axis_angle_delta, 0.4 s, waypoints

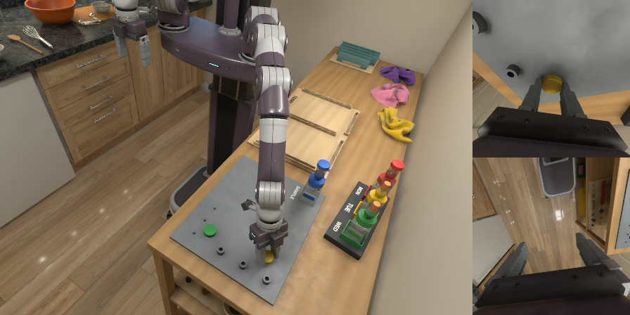R 326 -127 1196, 0 0 -100, 0 100 0, 94. L 529 535 893, 14 24 -96, -87 50 0, 38. Base. Camera 940 590 1641, -65 -31 -69, -52 85 10

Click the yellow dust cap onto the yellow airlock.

right position: 0.0 0.0 0.0; rotation: -0.48 -0.88 0.01 0.1
left position: -6.7 4.4 11.7; rotation: -0.95 0.22 -0.20 0.2; gripper: 2.4
base: 0.0 0.0 0.0
